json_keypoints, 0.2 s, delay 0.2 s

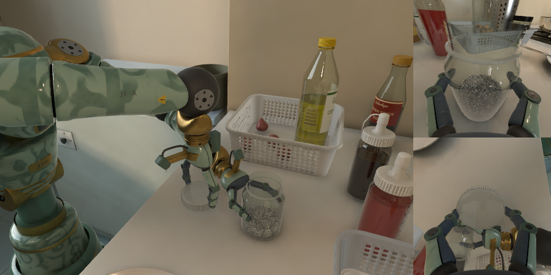R 491 -9 88, 0 0 -100, -88 48 0, 53, tips 0 -34 96, 0 30 97. L 588 40 46, 85 -49 -17, -50 -87 0, 63, tips 0 36 96, 0 -37 97. Camera 657 -338 392, -36 80 -48, 91 40 -2
{"right": {"points": [491.1, -10.0, 208.1, 523.0, -27.1, 88.0, 459.1, 8.2, 88.2], "thumb": [0.0, -33.7, 96.3], "index": [0.0, 30.2, 96.6]}, "left": {"points": [485.3, 99.3, 67.4, 566.9, 4.4, 46.6, 608.2, 75.9, 46.4], "thumb": [0.0, 36.2, 96.4], "index": [0.0, -37.3, 97.0]}}

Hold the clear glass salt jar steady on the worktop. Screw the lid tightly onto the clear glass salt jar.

{"right": {"points": [500.4, 2.1, 256.7, 528.4, -3.8, 136.6, 471.6, 9.1, 136.9], "thumb": [0.0, 5.1, 81.6], "index": [0.0, -18.0, 67.7]}, "left": {"points": [447.2, 86.5, 71.3, 532.4, -2.1, 50.7, 566.4, 56.5, 50.5], "thumb": [0.0, -1.1, 86.8], "index": [0.0, 16.4, 73.3]}}
